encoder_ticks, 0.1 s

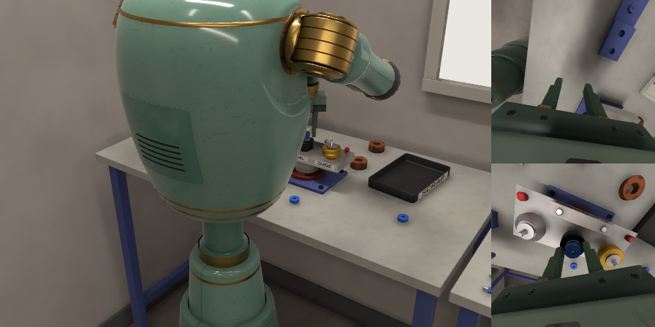R joints 64 3 -84 75 95 -104 -109, 424 35 149, 0 0 -100, 55 -83 0, 36. L joints 55 51 -92 122 81 -92 20, 297 205 111, 0 0 -100, 99 12 0, 40. Torso joints 501. Base. Camera -816 -722 798, 70 55 -46, 61 -79 -3
2774,2083,1087,2904,3129,860,806,36,2673,2631,997,3436,2965,1003,2271,40,501,0,0,2048

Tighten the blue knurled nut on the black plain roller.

2768,2082,1096,2905,3127,849,513,0,2673,2631,997,3436,2965,1003,2271,40,501,0,0,2048
